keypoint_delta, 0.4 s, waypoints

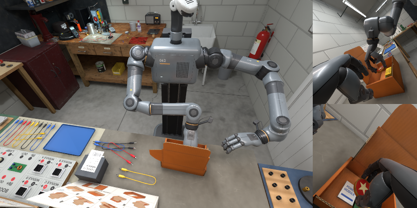R 149 735 387, 0 100 0, -23 0 -97, 44, tips 16 14 123, 26 75 125, 6 75 125, -14 43 56. L 325 685 378, -58 81 -10, 79 59 15, 35, tips 17 -21 123, 26 -72 124, 6 -73 124, -15 -73 121. Base. Camera 831, -3 70 71, 100 4 0

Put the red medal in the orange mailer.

R507556497498501486505501514t502517497i499492499m500492498r500500500 L499500500497497500504502501t500500500i500500500m500500500r500499500 B500500500
